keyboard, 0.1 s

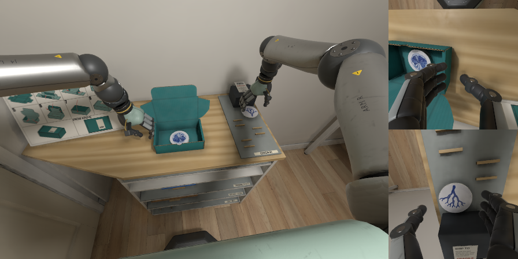R 310 534 610, -1 100 4, -99 0 -11, 108, tips 0 -64 145, 23 62 146, 0 62 146, -23 61 147. L -206 506 403, 21 98 6, -97 21 -11, 26, tips 0 23 145, 23 -21 147, 0 -21 147, -23 -21 147. Base. Head -8 50. Camera 609, 0 77 64, 100 0 0

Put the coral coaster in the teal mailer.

-
